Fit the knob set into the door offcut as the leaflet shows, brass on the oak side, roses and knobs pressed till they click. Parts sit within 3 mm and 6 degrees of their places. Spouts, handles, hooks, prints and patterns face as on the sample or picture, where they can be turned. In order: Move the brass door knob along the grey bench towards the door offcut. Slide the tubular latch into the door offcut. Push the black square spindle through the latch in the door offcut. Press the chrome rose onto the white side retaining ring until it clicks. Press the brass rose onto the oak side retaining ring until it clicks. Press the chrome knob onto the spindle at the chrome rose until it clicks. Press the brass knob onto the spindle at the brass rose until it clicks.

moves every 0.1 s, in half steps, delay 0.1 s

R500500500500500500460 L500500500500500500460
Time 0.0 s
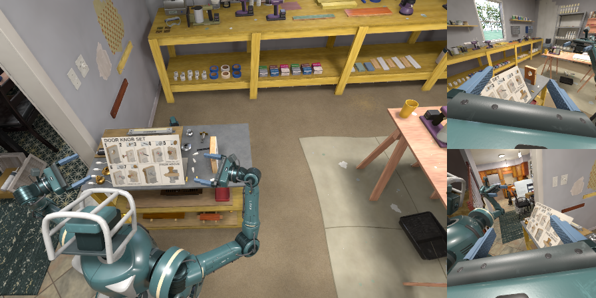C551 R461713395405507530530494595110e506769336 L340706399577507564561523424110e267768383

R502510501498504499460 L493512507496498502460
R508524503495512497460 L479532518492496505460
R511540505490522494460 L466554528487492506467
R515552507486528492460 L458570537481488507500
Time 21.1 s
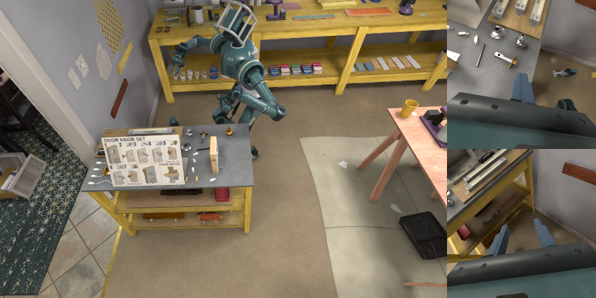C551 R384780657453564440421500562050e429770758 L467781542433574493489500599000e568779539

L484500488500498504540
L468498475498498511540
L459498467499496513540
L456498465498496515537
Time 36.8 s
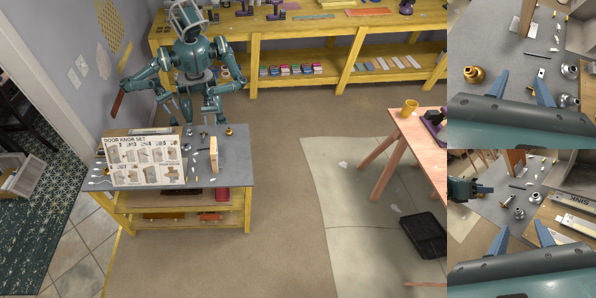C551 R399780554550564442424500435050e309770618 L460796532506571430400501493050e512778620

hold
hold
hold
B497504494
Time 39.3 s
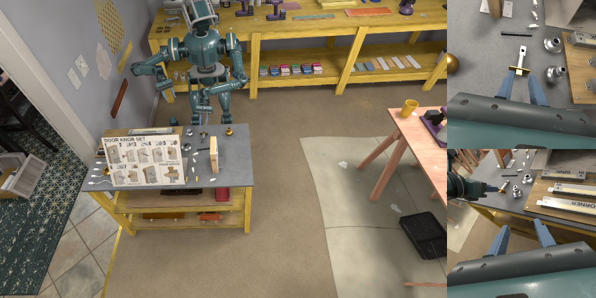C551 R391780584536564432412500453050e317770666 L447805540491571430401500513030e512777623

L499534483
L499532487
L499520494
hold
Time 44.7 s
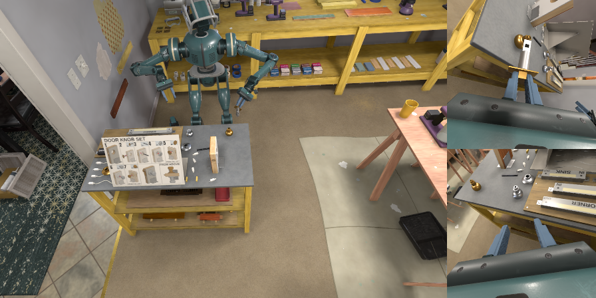C551 R391780584536564432412500453050e317770666 L510796577445546430432426505015e577769681

L559490530501496522500e516464557
L550494526503498518500e512464545
L545492526501498517500e509462539
L537494523500500514500e506460528
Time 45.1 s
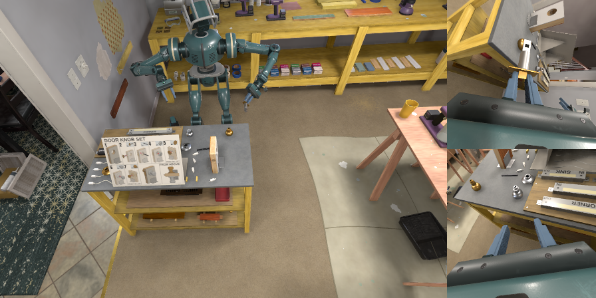C551 R391780584536564432412500453050e317770666 L522794584440538429444417503015e580760692

L527496517501500510500e505458515
L515494510499500509500e503480511
L514496508499500509500e499510516
L520496513499500509500e497528527
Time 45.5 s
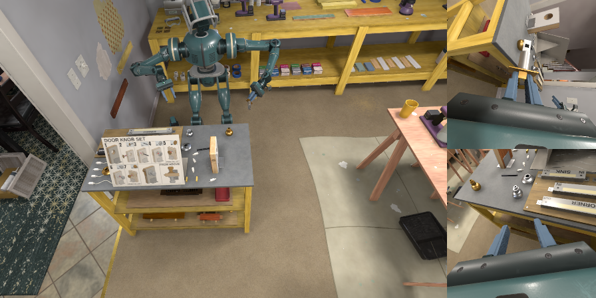C551 R391780584536564432412500453050e317770666 L526793586438534429450414503015e580755695

L525494513500498507500e495534530
L525494513500498507500e494536529
L523494512499500509500e492538528
L525496513499500509500e490538527
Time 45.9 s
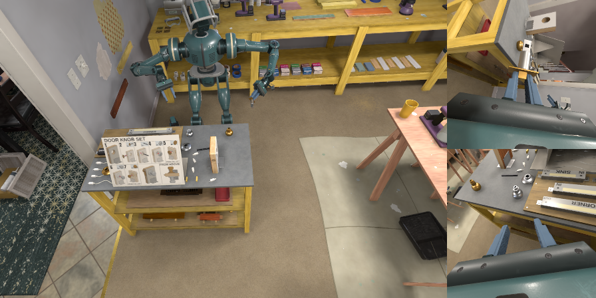C551 R391780584536564432412500453050e317770666 L532792590436530429455411503015e579764702

L545490526501498517500
L574486544502498527500
L594484554500496533500
L597482556499496535500
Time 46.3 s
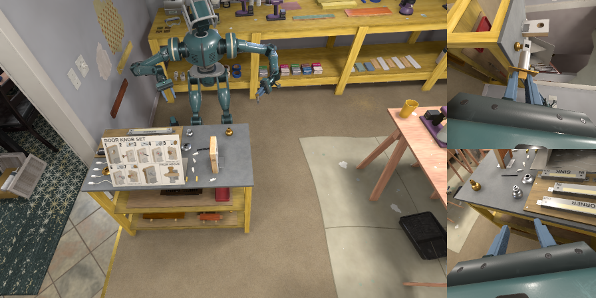C551 R391780584536564432412500453050e317770666 L546790598433519428472404501015e574775712

L592482553502498534500
L588482548501498532500
L573484541500498526500
L556488531499498521500
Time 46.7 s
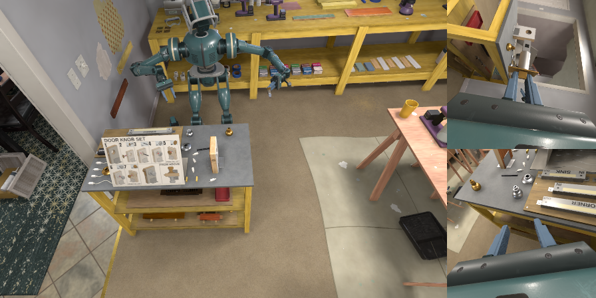C551 R391780584536564432412500453050e317770666 L563787608432505427493400500015e571780717

L530492516499500513500
L510496504
hold
hold
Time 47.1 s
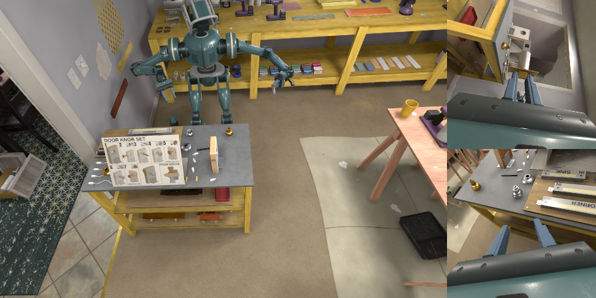C551 R391780584536564432412500453050e317770666 L569786611432500427501400500015e570781718

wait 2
B501501502
B505504508
B511509518
B517514529
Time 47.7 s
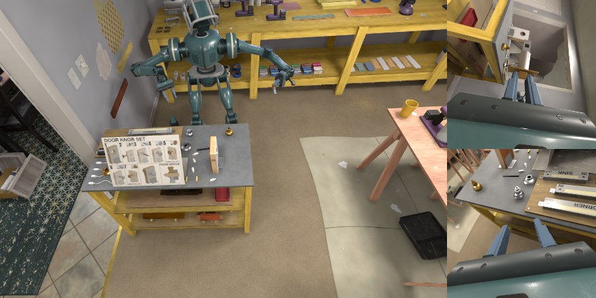C551 R394780582537564433412500452050e318770664 L571785612433500425500400500015e570781718

B523519539
B529524549
B533529557
B537533564
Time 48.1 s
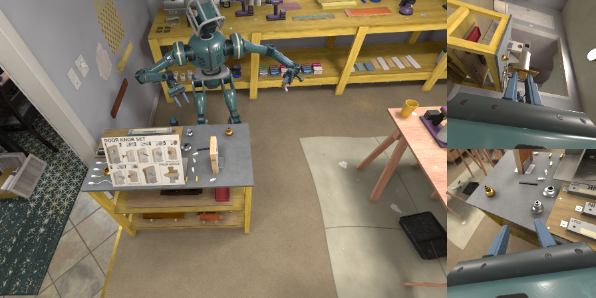C551 R420780566545564438419500441050e332770641 L592785619444500417500400500015e576781723

B540535569
B542537574
B543539577
B544540578
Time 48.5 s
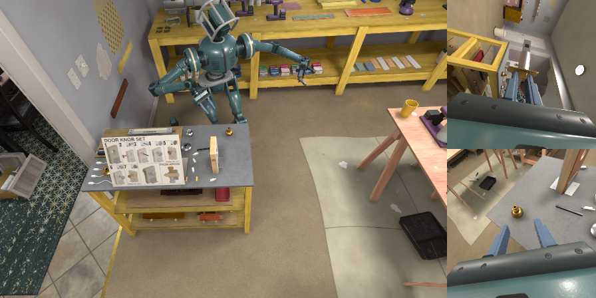C551 R475780546559564451436500423050e375770594 L628785639465500406500400500015e589781738

B544540577
B543539575
B541537572
B538534567
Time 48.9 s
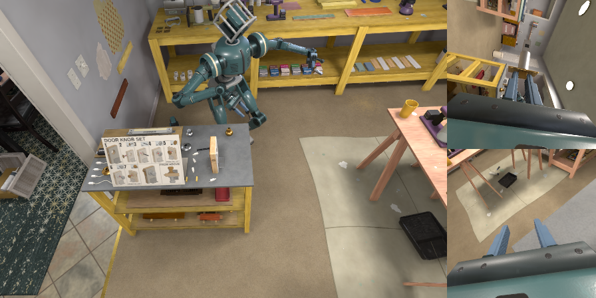C551 R529780540568565466455500410050e421770564 L657786666488500401501400500015e596781753

B535531561
B531527554
B526522545
B520517535
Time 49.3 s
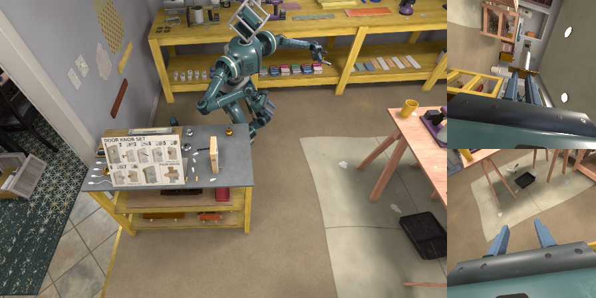C551 R569780544573565478471500404050e458770549 L674786689505500400501400500015e599781765

B514512525
B508506514
B503502504
B503501497
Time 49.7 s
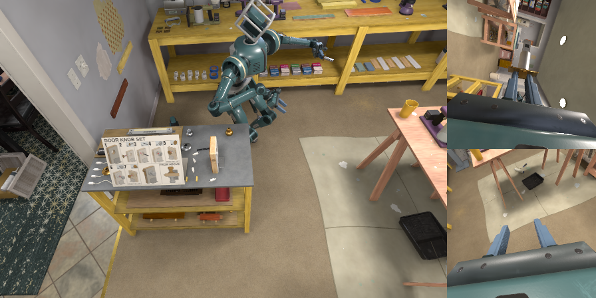C551 R580780546574565482476500403050e469770546 L678786697510500400501400500015e600781768

B507503492
B513506487
B518508482
B522510478
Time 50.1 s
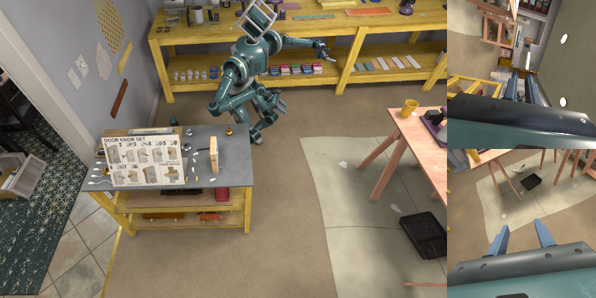C551 R580780543574564479472500404050e470770547 L684786689506500400500400500015e608781764

B526511474
B530513470
L500500500 B534514466
B538516462
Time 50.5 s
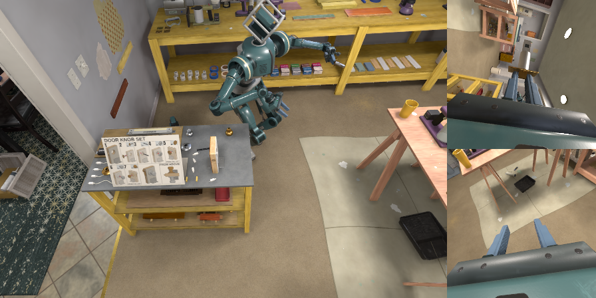C551 R582780534571564472464500407050e473770548 L699785671497500400500400500015e630781752

B542518457
B546519454
B549520451
B552521447
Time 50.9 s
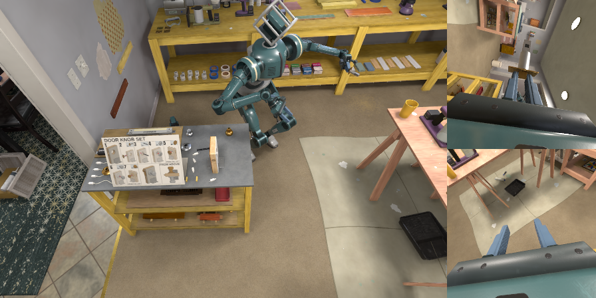C551 R584780521567564463451500413050e477770550 L718786640483500401500400500015e661781730

B555522444
B558523442
B561523440
B563524437
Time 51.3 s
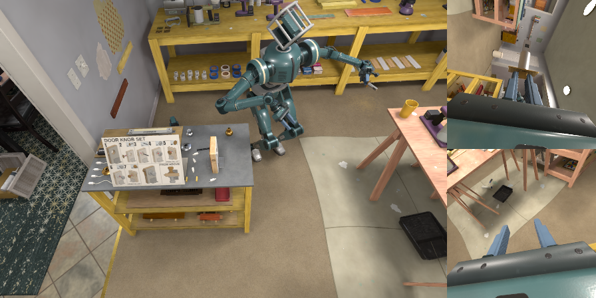C551 R583780504559564452437500423050e483770551 L736786598466500406501400500015e696781696

B564525435
B566526434
B567526433
B569526431
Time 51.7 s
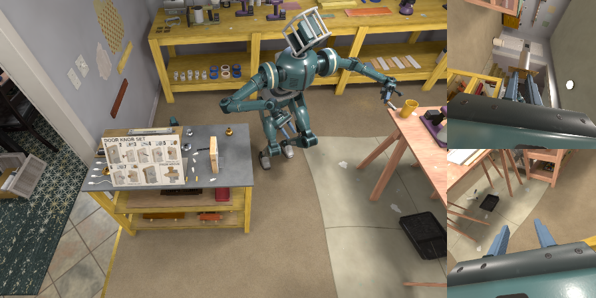C551 R578780485548564441422500437050e490770552 L747786546448500415501400500015e727781651

B569526431
B569527430
B569527430
B569527431
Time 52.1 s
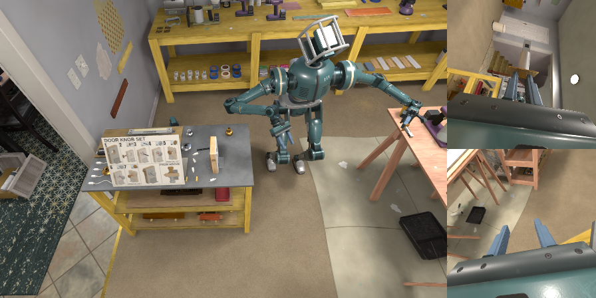C551 R569780467535564432411500455050e497770551 L747786491431500428501400500015e750781597

B569526432
B568526432
B566526433
B565525435
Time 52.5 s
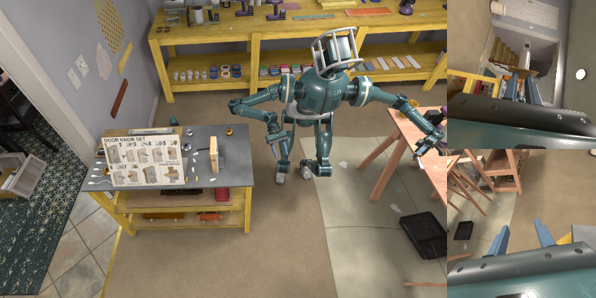C551 R558780453522564427404500472050e502770549 L738786444419500442500400500015e759781555

B563524437
B561524439
B558523441
B555522444
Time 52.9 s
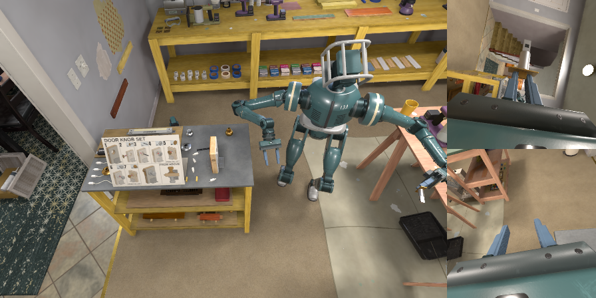C551 R544780440507564424400500491050e507770545 L719786397409500458500400500015e761781501

B552521447
B550520450
B546519454
B543518457
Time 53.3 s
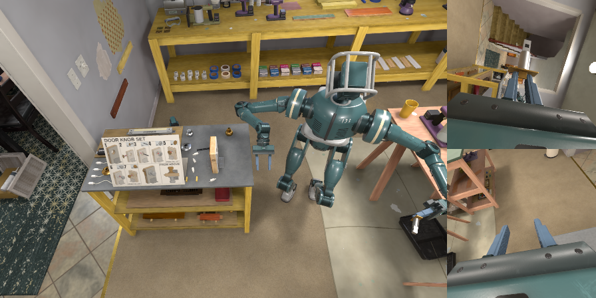C551 R531780432495564424400500507050e511770542 L697786362404500473500400500015e754781457

B539516461
B535515465
B530513469
B526511473
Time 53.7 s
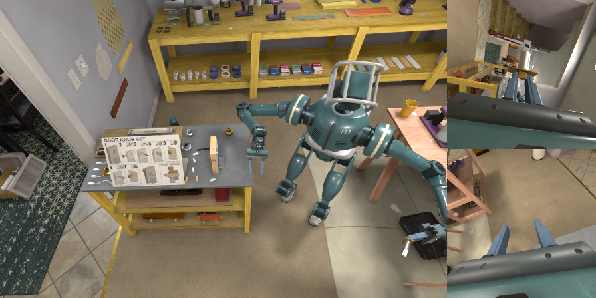C551 R521780428486564425402500518050e514770538 L677786339401500485500400500015e745781425

B522509477
B518508482
B513506487
B508504491
